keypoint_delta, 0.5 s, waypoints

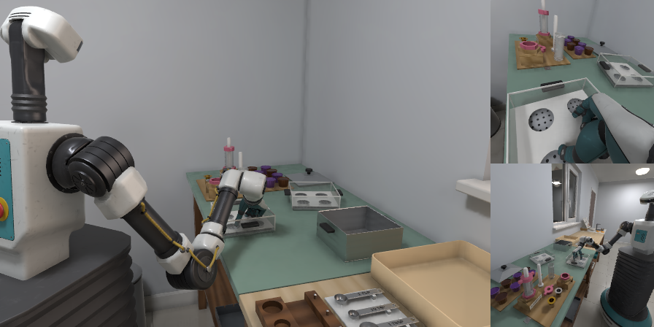R -13 498 1164, -38 90 21, 48 0 88, 32, tips 15 14 125, 15 78 126, 6 44 68, -9 40 60, -20 39 55. Base. Camera 521, 0 25 97, 100 1 0

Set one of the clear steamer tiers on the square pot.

R502475499507500516494500488t500517498i501484498m500500496r499501497l500501497 B500500500
